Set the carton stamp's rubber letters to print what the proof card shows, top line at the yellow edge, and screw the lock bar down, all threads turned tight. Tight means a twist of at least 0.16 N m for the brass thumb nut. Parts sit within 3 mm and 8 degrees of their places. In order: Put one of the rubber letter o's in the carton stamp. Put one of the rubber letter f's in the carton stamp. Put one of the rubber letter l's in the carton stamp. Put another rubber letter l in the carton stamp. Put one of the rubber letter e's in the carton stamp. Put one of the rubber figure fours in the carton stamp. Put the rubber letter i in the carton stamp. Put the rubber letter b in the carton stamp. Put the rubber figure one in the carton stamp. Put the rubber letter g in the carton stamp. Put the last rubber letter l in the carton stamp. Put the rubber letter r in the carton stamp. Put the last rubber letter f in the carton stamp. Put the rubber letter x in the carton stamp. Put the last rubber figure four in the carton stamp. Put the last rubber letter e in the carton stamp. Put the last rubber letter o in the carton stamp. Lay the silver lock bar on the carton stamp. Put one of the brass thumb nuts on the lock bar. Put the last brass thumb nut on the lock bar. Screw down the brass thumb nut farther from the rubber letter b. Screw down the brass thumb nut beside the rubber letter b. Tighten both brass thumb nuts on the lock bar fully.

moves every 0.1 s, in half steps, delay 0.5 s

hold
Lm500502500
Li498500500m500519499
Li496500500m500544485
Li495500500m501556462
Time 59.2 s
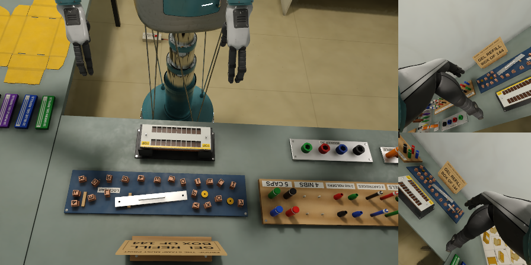C562 R436662395500600500518500402096t515488623i521606624m504606625e375592461 L531641379500600500482500598096t515512623i521394624m504394625e595606428

Lm502542456
Li498500500m502519468
hold
Lm500502493
Lm500500495
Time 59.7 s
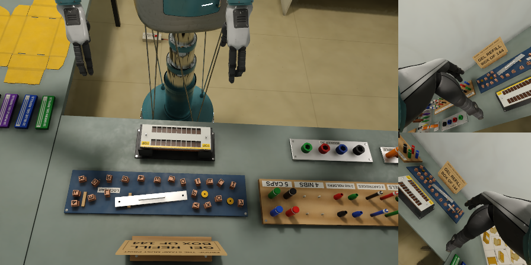C562 R436662395500600500518500402096t515488623i521606624m504606625e375592461 L531641379500600500482500598087t515512623i518395624m504426618e595606428

Rm500498500
Ri498500500m500481499
Ri496500500m500456485
Ri495500500m501444462
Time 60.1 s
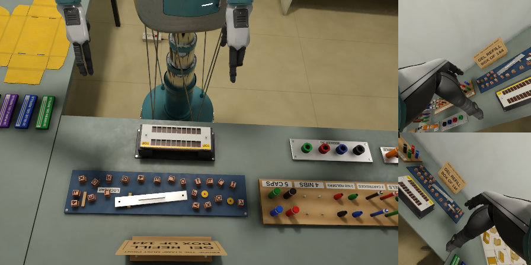C562 R436662395500600500518500402096t515488623i521606624m504606625e375592461 L531641379500600500482500598072t515512623i516395624m506456579e595606428

Rm502458456
Ri498500500m502481468
hold
Rm501498493
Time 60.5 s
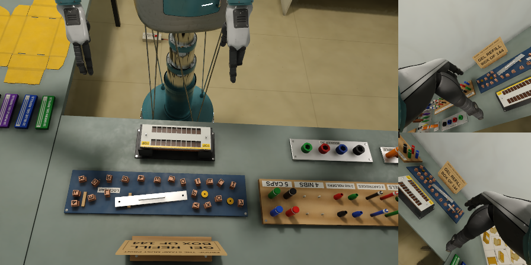C562 R436662395500600500518500402096t515488623i520606624m504595625e375592461 L531641379500600500482500598072t515512623i516394624m506456574e595606428

Rm500500495
B505499495
B518496483
B533493467
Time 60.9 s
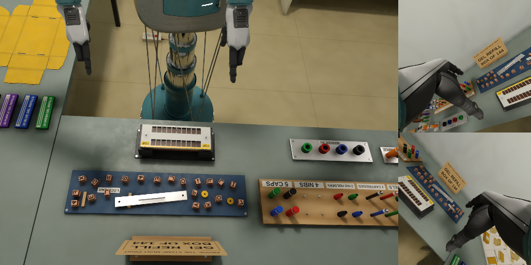C562 R436662395500600500518500402071t515488623i516604624m506544580e375592461 L531641379500600500482500598072t515512623i516394624m506456574e595606428

B544490456
B547489453
B542490459
B530493470
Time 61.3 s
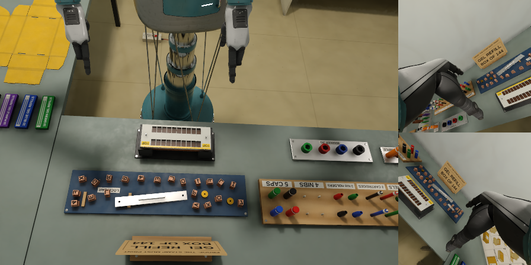C562 R435662395500600500517500401072t515488623i516605624m506544575e375592460 L529640378500600500484500599072t515512623i516394624m506456574e594606426

B514497486
hold
hold
hold
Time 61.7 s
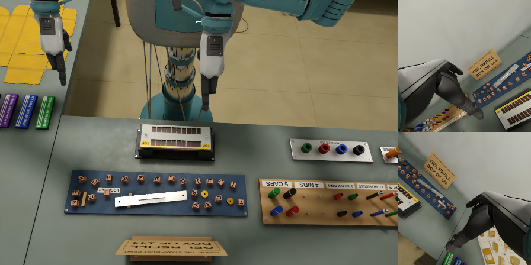C562 R422662384500600500504500400072t515488623i516605624m506544574e371592459 L513641355500600500496500600072t515512623i516394624m506456574e584606399

hold
hold
hold
hold
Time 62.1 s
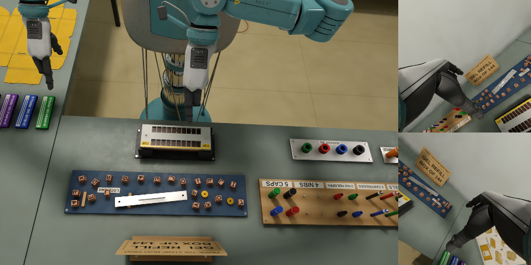C562 R417662382500600500500500400072t515488623i516605624m506544574e369592458 L507641350500600500500500600072t515512623i516394624m506456574e578606386

hold
hold
hold
Re493524505
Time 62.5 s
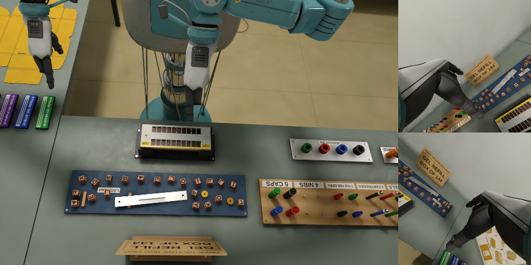C562 R417662382500600500500500400072t515488623i516605624m506544574e369592458 L507641350500600500500500600072t515512623i516394624m506456574e579606387

Re488548507
Re488554507
Re492546503
Re494538502
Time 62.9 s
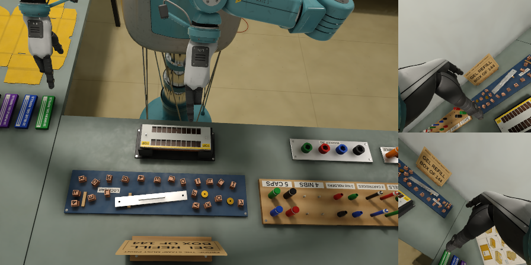C562 R417662382500600500500500400072t515488623i516605624m506544574e369592458 L507641350500600500500500600072t515512623i516394624m506456574e579606387

Re496530501
Re495524504
hold
Re496520501
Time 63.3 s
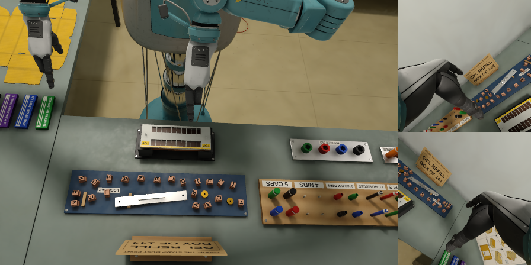C562 R417662382501600500500500400072t515488623i516605624m506544574e367599459 L507641350500600500500500600072t515512623i516394624m506456574e579606387

hold
Re497516499
hold
hold
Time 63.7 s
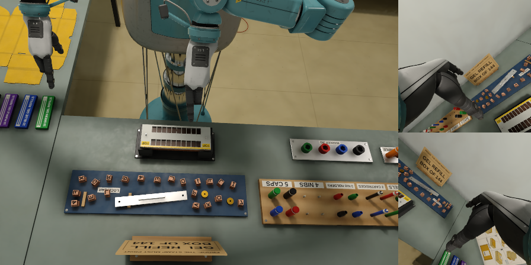C562 R417662382500600500500500400072t515488623i516605624m506544574e366606459 L507640350500600500500500600072t515512623i516394624m506456574e579606387

hold
hold
hold
hold
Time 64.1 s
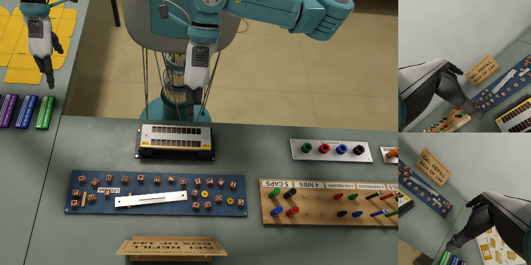C562 R417662382500600500500500400072t515488623i516605624m506544574e366609459 L507641350500600500500500600072t515512623i516394624m506456574e579606387

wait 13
R497500492500502500500
R494498479497504499500
R491496463494506500500
R487496445492510501500
R483494430491514499500
R481494418490518497500
R479494408488522496500
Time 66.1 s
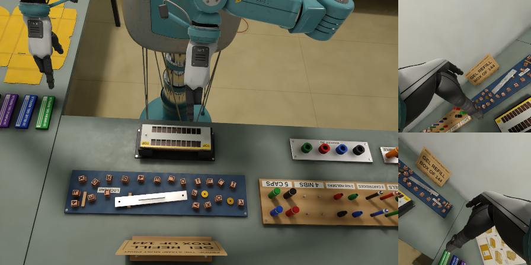C562 R417662382500600500500500400072t515488623i516605624m506544574e366610459 L507641350500600500500500600072t515512623i516394624m506456574e579606387

R480496399488524496500
R480500392487528494500
R482508392489532493500e536556419
R484512391492538490500e546560415
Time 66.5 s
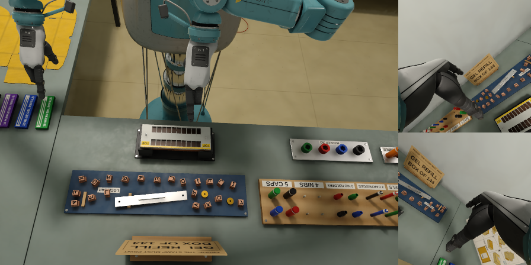C562 R415661371501600495493495400072t515488623i516605624m506544574e366614452 L507641350500600500500500600072t515512623i516394624m506456574e579606387

R481516394493544488500e555558416
R476518398493552488500e562552420
R476526411495556487500e571546421
R483536425500558487500e578542427
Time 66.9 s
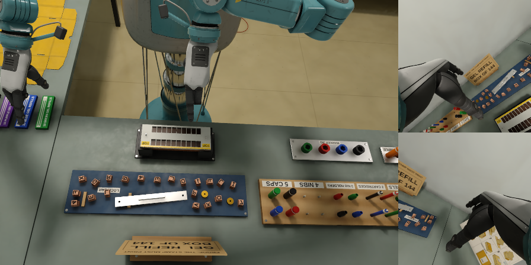C562 R410660350503599487475488404072t515488623i516605624m506544574e370623437 L507641350500600500500500600072t515512623i516394624m506456574e579606387

R495548440502556489500e584536431
R508558457507554491500e586532439
R516564473510552492500e589528446
R523564487513550495500e589522453
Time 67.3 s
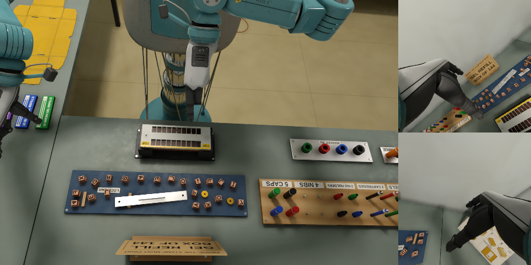C562 R406663327507598482446488417072t515488623i516605624m506544574e381634420 L507641350500600500500500600072t515512623i516394624m506456574e579606387

R527560499514548497500e586514460
R531556508513542502500e579510467
R531550516514538503500e572506476
R533544522512532504500e565504481
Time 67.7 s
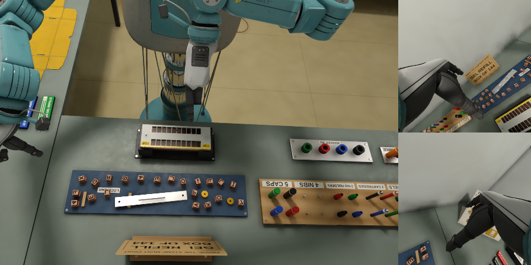C562 R405673314508598482417497445072t515488623i516605624m506544574e398642405 L507641350500600500500500600072t515512623i516394624m506456574e579606387

R532538523512526504500e557502486
R529530521510520505500e547500489
R523522517508514505500e535500491
R516514514506510504500e524498496
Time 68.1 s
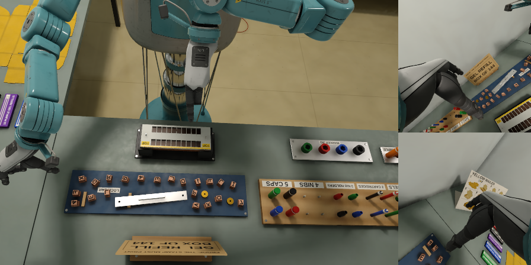C562 R410686314506599489403503476072t515488623i516605624m506544574e416645397 L507641350500600500500500600072t515512623i516394624m506456574e579606387

R509508507e514500497
hold
R501502502502500499500
R500500500
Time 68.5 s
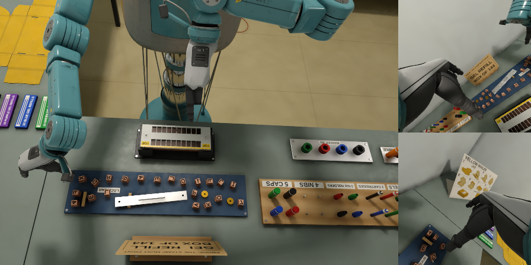C562 R417694318502600497400502496072t515488623i516605624m506544574e428646393 L507641350500600500500500600072t515512623i516394624m506456574e579606387

hold
Rt500504501i499497501 L499504498t500496501i500503501
Rt500509501i499491501 L501514496500498500500t500491501i500509501
Rt500511501i500489501 L501528491500496500500t500489501i500511501
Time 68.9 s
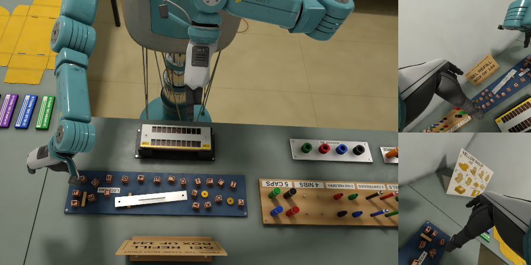C562 R419696320500600500400500501072t515488623i516605624m506544574e431646393 L507641350500600500500500600072t515512623i516394624m506456574e579606387

Rt500513500i500488500 L502542487500494500500t500487500i500512500
Rt500512500i500488500 L500550483500492500500t500488500i500513500
R500498500t500513500i500487500 L500552483500492500500t499487500i499513500
Rt500514500i500487500 L500552483500492500500t499486500i499513500
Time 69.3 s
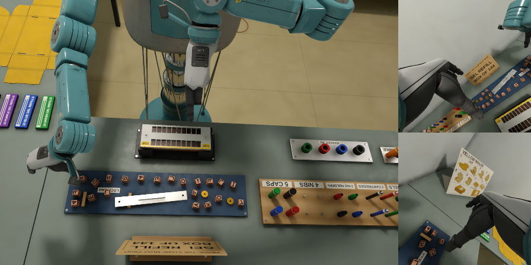C562 R419696320500600500400500501071t515489623i516605624m506544574e432645393 L507641350500600500500500600071t515512623i516395624m506456574e579606387

R500500500t500513500i500488500 L500552483500492500500t500487500i500513500
Rt500511500i500488500 L502552482500492500500t500489500i500512500
Rt500509500i500490500 L502552482498494501500t500491500i500510500
Rt500508500i500495500 L500552483498494501500t500492500i500504500e494522500
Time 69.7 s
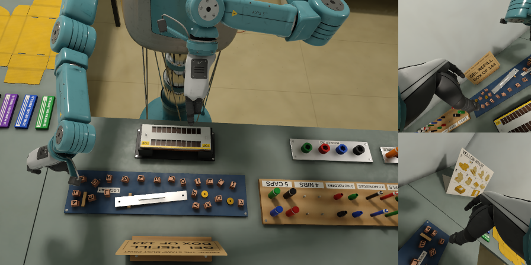C562 R419696320500600500400500501048t515504624i515590625m506544574e432645393 L508649347500600500496500600048t515497624i516410625m506456574e578611386

Rt500502500i500496500 L500552483500492500500t501498500i500503500e489522500
Rt500503500i500498500 L501552485500492500500t501497500e492524501
Rt500503499i500495499m500500499 L500552483500492500500t500497499i500505499m500500499e490526502
Rt499500500i500499500m500499500 L502552482500492500500t499500500i500501500m500500501e490522502
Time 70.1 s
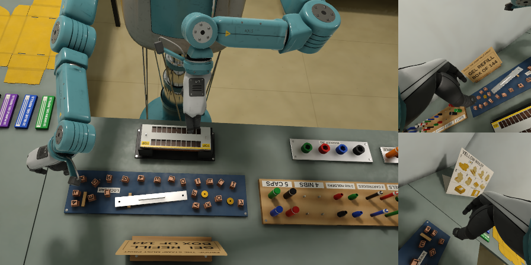C562 R419696320500600500400500501025t515519624i515574625m506544574e431645392 L508660344500600501490499600025t515481624i515427625m506456574e577617386

Rt500503499i500497499m500499500 L502552482500492500500t500497499i500503499m500501500
Rt500499500i500502500m500500501 L501552485500492500500t500501500i500498500m500500501
Rt500502500i500498500m500501500 L500552483498492501500t500498500i500502500m500500499
Rt501506499i501494499m500501498 L500552483498494501500t501494499i501506499m500500498
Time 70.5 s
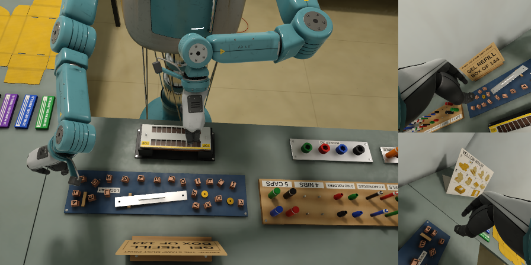C562 R419696320500600500400500500016t515524624i515568625m506544574e431646392 L508671340500600500485500599017t515476624i515432625m506456574e575622386

Rt501511498i501489498m500500497 L500552483500494500500t501489497i501511497m500500497
Rt500498501i499503501m500500501 L501548485500492500500t500502501i499497501m500500501
Rm500500502 L500538487
L501524491498496501500
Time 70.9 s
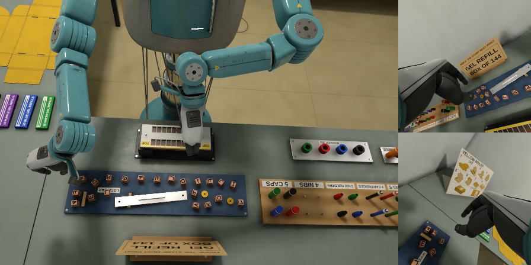C562 R419696320500600500400500501012t515527624i516566625m506543574e431646392 L508682337500600501479499598013t515473624i515434625m506457574e572627386

L501512497
Rt500499500 L500504500500500500500t500501500
hold
hold
